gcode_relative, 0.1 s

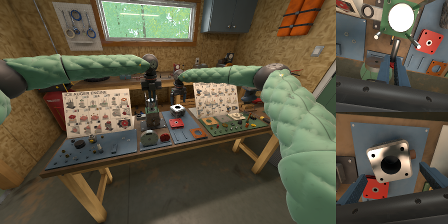R 931 -324 124, 0 0 -100, 28 -96 0, 110. L 781 -98 233, 0 0 -100, -1 -100 0, 10. Base. Camera 153 -28 517, 83 -22 -51, -26 -97 0

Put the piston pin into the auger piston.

T1 G91 G1 X0.0 Y0.0 Z0.0 A0.0 B0.0 C0.0 S110.0
T2 G91 G1 X-0.1 Y0.3 Z-11.7 A0.0 B0.0 C0.0 S6.7
